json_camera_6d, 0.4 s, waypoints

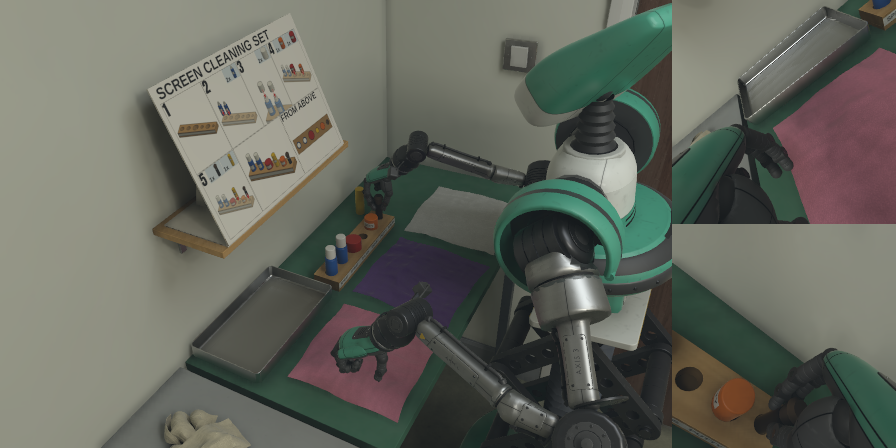R 116 -52 1729, 6 81 58, -86 -25 44, 11, tips 15 34 125, 24 58 125, 6 62 126, -10 43 55, -22 42 51. L 52 282 1237, 7 81 58, 87 24 -43, 47, tips 15 -16 124, 24 -77 125, 7 -78 125, -10 -40 66, -22 -39 60. Base. Camera 1029, -5 -82 -57
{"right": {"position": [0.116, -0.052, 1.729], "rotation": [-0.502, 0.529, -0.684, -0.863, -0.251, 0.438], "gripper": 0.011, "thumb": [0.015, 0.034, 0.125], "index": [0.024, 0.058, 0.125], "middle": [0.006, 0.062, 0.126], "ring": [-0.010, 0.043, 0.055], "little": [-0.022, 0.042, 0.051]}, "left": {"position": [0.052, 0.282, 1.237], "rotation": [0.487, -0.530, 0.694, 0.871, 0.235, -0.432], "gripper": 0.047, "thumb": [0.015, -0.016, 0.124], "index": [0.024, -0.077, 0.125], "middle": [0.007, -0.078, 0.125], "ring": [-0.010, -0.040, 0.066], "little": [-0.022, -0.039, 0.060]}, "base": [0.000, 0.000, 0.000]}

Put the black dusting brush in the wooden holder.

{"right": {"position": [0.117, -0.044, 1.734], "rotation": [-0.501, 0.529, -0.684, -0.863, -0.252, 0.437], "gripper": 0.000, "thumb": [0.015, 0.052, 0.119], "index": [0.023, 0.051, 0.123], "middle": [0.006, 0.051, 0.121], "ring": [-0.010, 0.043, 0.056], "little": [-0.021, 0.042, 0.051]}, "left": {"position": [0.052, 0.282, 1.237], "rotation": [0.487, -0.530, 0.694, 0.871, 0.235, -0.432], "gripper": 0.047, "thumb": [0.015, -0.016, 0.124], "index": [0.024, -0.078, 0.125], "middle": [0.007, -0.078, 0.125], "ring": [-0.010, -0.040, 0.065], "little": [-0.022, -0.039, 0.059]}, "base": [0.000, 0.000, 0.000]}
